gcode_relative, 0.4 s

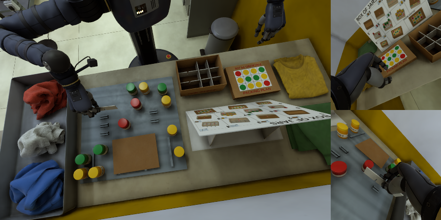R 412 -394 139, 1 0 -100, 98 -20 1, 0, tips 15 41 124, 21 55 125, 4 53 122, -10 40 66, -22 39 59. L 472 377 153, 0 0 -100, -94 33 0, 13, tips 15 -27 124, 15 -66 125, 7 -44 74, -10 -40 66, -22 -39 59. Base. Camera 729 -193 733, -27 8 -96, 47 88 -6

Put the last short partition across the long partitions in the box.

T1 G91 G1 X5.4 Y82.6 Z0.8 A0.2 B0.1 C16.5 S0.0
T1 M100 (thumb) 1.0 3.9 -2.2
